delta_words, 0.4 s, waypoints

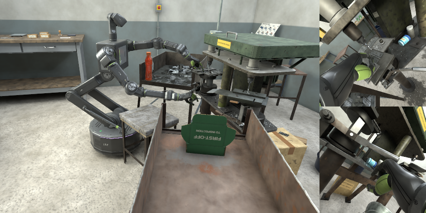R 295 649 1528, 74 67 0, 67 -74 -3, 16, tips 15 25 124, 15 69 125, 6 44 75, -10 40 66, -21 39 60. L 313 448 1723, 16 99 0, -99 16 1, 0, tips 33 -78 94, 29 -107 122, 5 -40 64, -10 -38 59, -22 -38 54. Base. Camera 1253, 1 41 91, 100 -2 0

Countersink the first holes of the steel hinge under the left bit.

R right 2 up 2 tipnear 1 cw 1 tipleft 1 open 1t500500500i500500500m500500499r500500500l500500500 L right 15 up 7 away 9 tipaway 0t500500500i500498499m500500500r500500500l500501501 B500500500
